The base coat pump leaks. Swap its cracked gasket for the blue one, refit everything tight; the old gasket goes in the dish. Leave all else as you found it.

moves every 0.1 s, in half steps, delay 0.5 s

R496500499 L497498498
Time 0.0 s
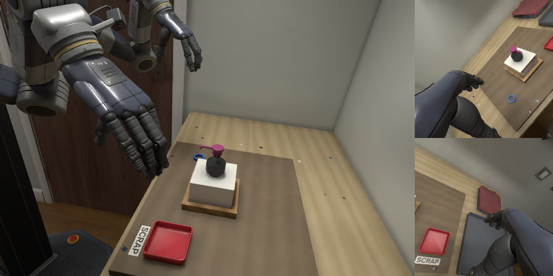C531 R477556330500600500589500454096t515488623i521606624m504606625r487607622l472604602e417557382 L484550438500600500411500546096t515512623i521394624m504394625r487393622l472396602e447560495

hold
R498498499i501500500r500489501l500498501
R498498499i502500500m501500500r500458494l502476507 L497498500
Rm502500500r502437467l506446496
Rm502500500r503451448l507440468
Ri501500500l505464455
Rl501490466
Rl500501485
Rr500500498l501500496
Rr500501496l500501497
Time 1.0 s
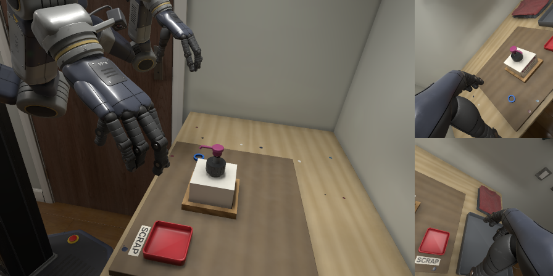C531 R477556329500600500589500454096t515488623i523605624m505606625r488560612l474574609e418557382 L484550439500600500411500546096t515512623i521394624m504394625r487393622l472396602e447560495

Rr500501496l500500499 Li501500500r500511501l500502501
Rl500501499 Li502500500m501500500r500542494l502524507
Li502500500m502500500r502563467l506554496
Lr503549448l507560468
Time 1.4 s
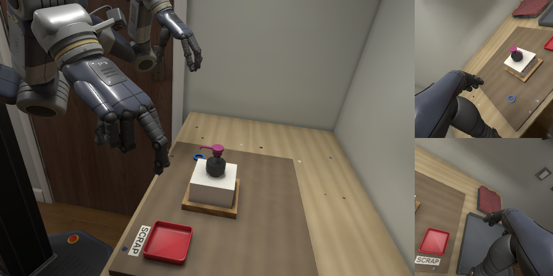C531 R477556330500600500589500454096t515488623i524605624m506606625r490539570l478538562e417557382 L484550439500600500411500546096t515512623i521394624m504394625r487393622l472396602e447560495

Lr502521458l505536455
Ll501510466
Ll500499485
Lr500500498l500499496
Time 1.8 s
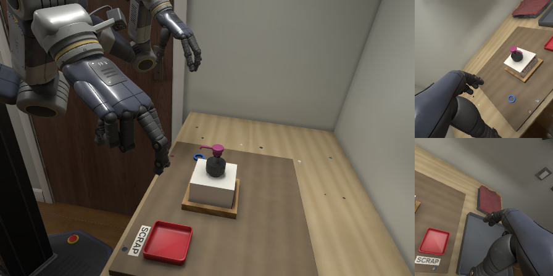C531 R477556330500600500589500454096t515488623i524605624m506606625r490540566l479539560e417557382 L484550439500600500411500546096t515512623i522395624m504394625r487412622l472404606e447560495

Lr500500498l500499497 B500499504
Lr500500498 B501496514
Lr500500498 B503493529
Ll501500500 B505489542
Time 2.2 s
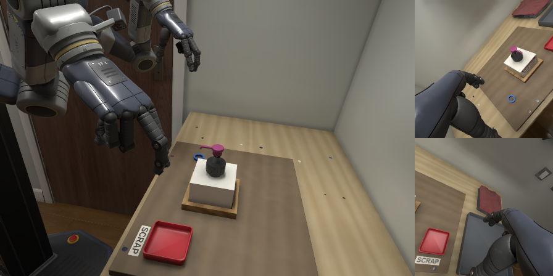C531 R477556330500600500589500454096t515488623i524605624m506606625r490540566l479539560e417557382 L484550439500600500411500546096t515512623i523394624m506394625r490461571l479462566e447560495

Lr500499499 B506486553
Lr500499499 B507484562
B508483568
B508482571
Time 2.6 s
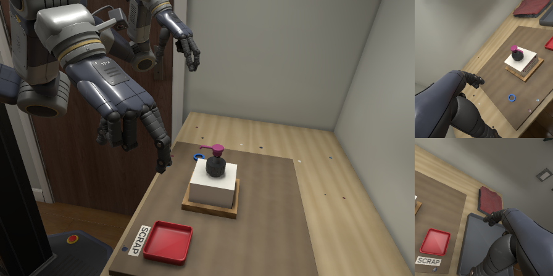C531 R477556330500600500589500455096t515488623i524605624m506606625r490540566l479539560e418557383 L484550439499600500411500545096t515512623i523394624m506394625r490461568l478461560e445560496

B508482571
B508483568
B507485562
B506487553
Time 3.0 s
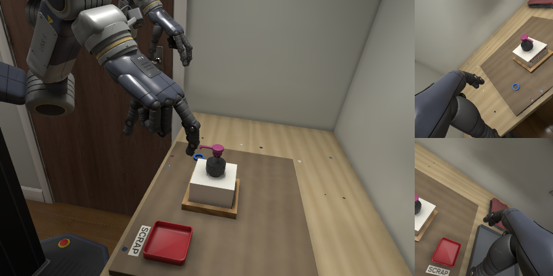C531 R486556341500600500595500468096t515488623i524605624m506606625r490540566l479539560e420557385 L477550450499600500405500532096t515512623i523394624m506394625r490460567l479461560e429560501

B505489542
B503492530
B501496516
hold
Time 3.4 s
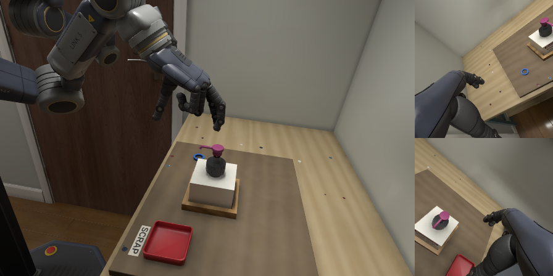C531 R498556363500600500600500491096t515488623i524605624m506606625r490540566l479539560e423557389 L463550466500600500400500508096t515512623i523394624m506394625r490460566l479461560e407560504

hold
hold
hold
hold
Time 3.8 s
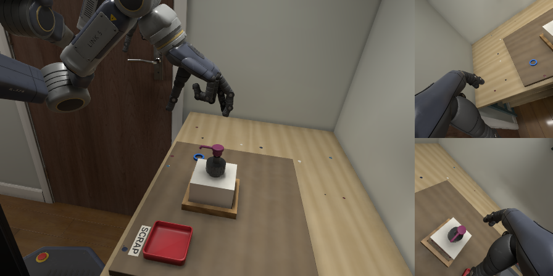C531 R502556376500600500600500505096t515488623i524605624m506606625r490540566l479539560e424557391 L453550474500600500400500495096t515512623i523394624m506394625r490460566l479461560e392560504

hold
hold
hold
hold
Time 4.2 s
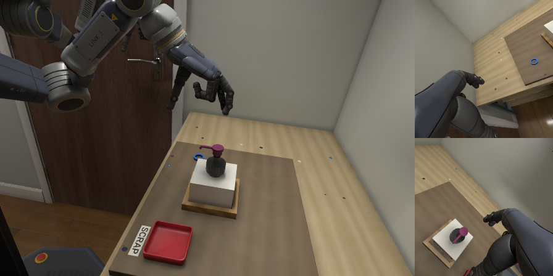C531 R502556377500600500600500506096t515488623i524605624m506606625r490540566l479539560e424557392 L452550474500600500400500494096t515512623i523394624m506394625r490460566l479461560e392560504

L501502498501500498500
L505508496502500497500e484502501
L510516497504500495500e468500503
L512522497504502491500e457502501
L514530495506504489500e450506498
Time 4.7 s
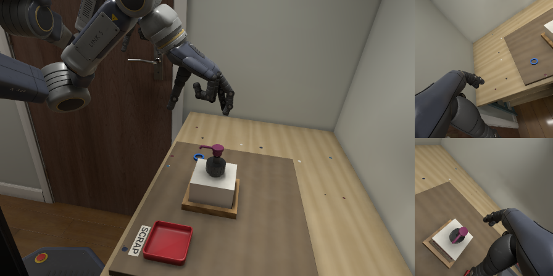C531 R502556377500600500600500506096t515488623i524605624m506606625r490540566l479539560e424557392 L453550474500600500400500494096t515512623i523394624m506394625r490460566l479461560e392560504

L516536492506504489500e445504497
L514540488505506486500e439504492
L511542481502508484500e432506487
L508542476500510483500e430506483
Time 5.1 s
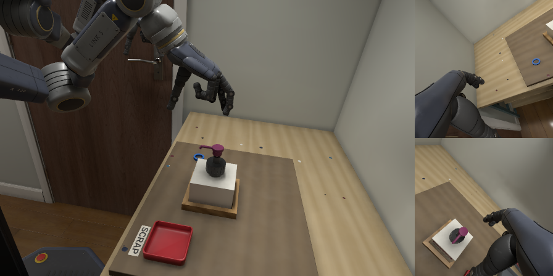C531 R502556377500600500600500506096t515488623i524605624m506606625r490540566l479539560e424557392 L455553474502600502400503494096t515512623i523394624m506394625r490460566l479461560e388560504

L503540470499512482500e431504479
L500536463497512480500e433504476
L498528459494512481500e440504473
L496520455491512481500e446504472
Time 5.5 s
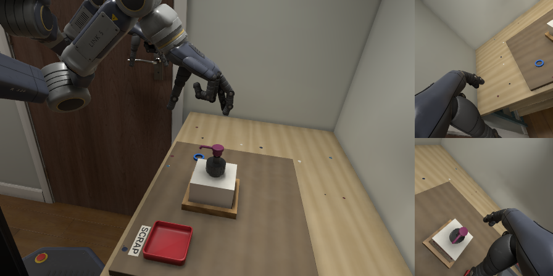C531 R502556377500600500600500506096t515488623i524605624m506606625r490540566l479539560e424557392 L459561472512599505401512499096t515512623i523394624m506394625r490460566l479461560e376560503

L493514455491510481500e452502474
L492508460492508484500e459502478
L493502465491506486500e468502479
L495498474494504488500e476502485
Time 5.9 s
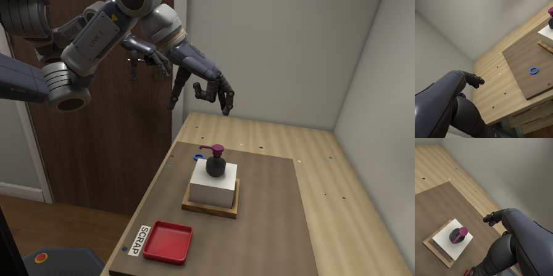C531 R502556377500600500600500506096t515488623i524605624m506606625r490540566l479539560e424557392 L460570465525597502403525507096t515512623i523394624m506394625r490460566l479461560e361561499

L496498482496504492500e487500491
L497498490e495500496
hold
hold
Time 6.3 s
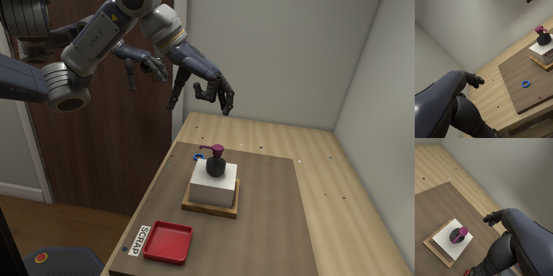C531 R502556377500600500600500506096t515488623i524605624m506606625r490540566l479539560e424557392 L460573456537593494408538512096t515512623i523394624m506394625r490460566l479461560e350562494

hold
hold
hold
L495498496
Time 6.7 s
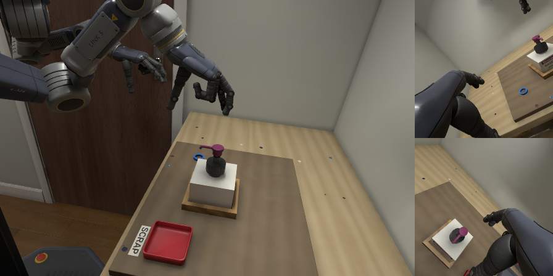C531 R502556377500600500600500506096t515488623i524605624m506606625r490540566l479539560e424557392 L460573453542590490410543513096t515512623i523394624m506394625r490460566l479461560e347562491

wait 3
L500498497e506520489
Le513550469
Le518570456
Le522572449
Le528568446
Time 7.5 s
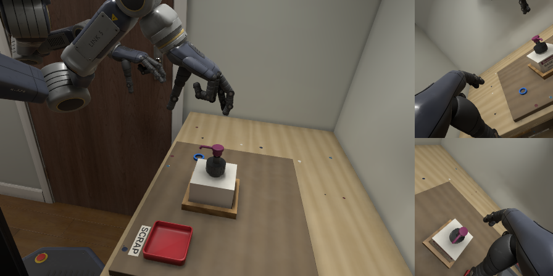C531 R502556377500600500600500506096t515488623i524605624m506606625r490540566l479539560e424557392 L459573453542590490410543513096t515512623i523394624m506394625r490460566l479461560e346562491

Le532564444
Le538562441
Le542556439
Le545550439
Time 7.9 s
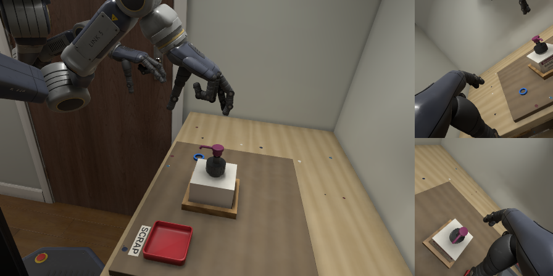C531 R502556377500600500600500506096t515488623i524605624m506606625r490540566l479539560e424557392 L459573453542590490411543513096t515512623i523394624m506394625r490460566l479461560e348571485

Le546544437
Le548538438
Le548532441
Le548524446
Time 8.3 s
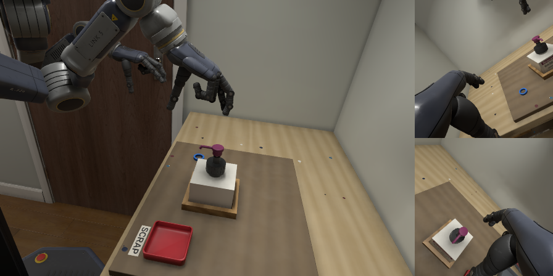C531 R502556377500600500600500506096t515488623i524605624m506606625r490540566l479539560e424557392 L459572453542590490411543513096t515512623i523394624m506394625r490460566l479461560e355586472

Le544518450
Le537512460
Le527508473
hold
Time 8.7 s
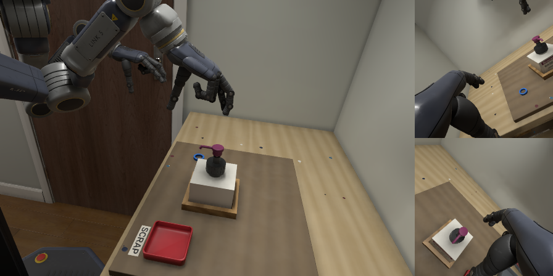C531 R502556377500600500600500506096t515488623i524605624m506606625r490540566l479539560e424557392 L459572453542590490411543513096t515512623i523394624m506394625r490460566l479461560e365596458

hold
hold
hold
hold
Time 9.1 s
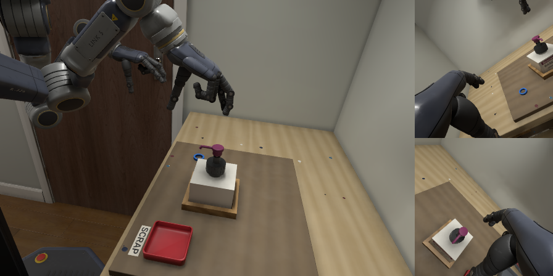C531 R502556377500600500600500506096t515488623i524605624m506606625r490540566l479539560e424557392 L460572453542590490410543513096t515512623i523394624m506394625r490460566l479461560e375600446

L498502496
L500504493497502500500
L503506490494504501500
L505508486494506501500e497500498
L506510482494506501500e496500495
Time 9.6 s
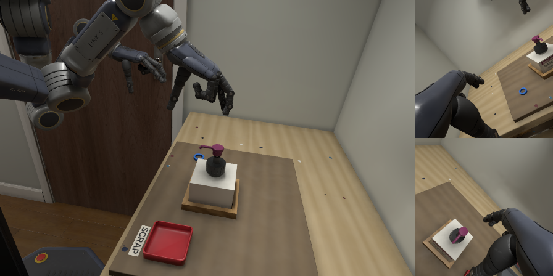C531 R502556377500600500600500506096t515488623i524605624m506606625r490540566l479539560e424557392 L459572453542590490410543513096t515512623i523394624m506394625r490460566l479461560e377601445

L508512479493506500500e497500490
L511512476490508500500e501502486
L511512471490510500500e503500485
L514512468490512500500e505500484
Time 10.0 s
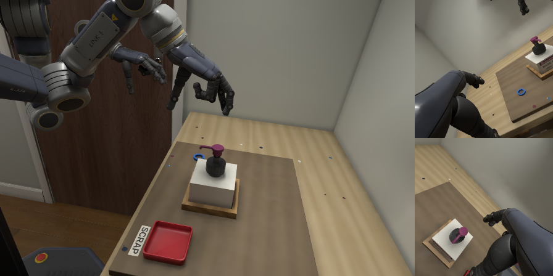C531 R502556377500600500600500506096t515488623i524605624m506606625r490540566l479539560e424557392 L460574452541590488410542513096t515512623i523394624m506394625r490460566l479461560e377601443

L518512466488512499500e506500482
L518510461488514496500e510502480
L521506458486514495500e513502479
L524502458488514493500e514502481
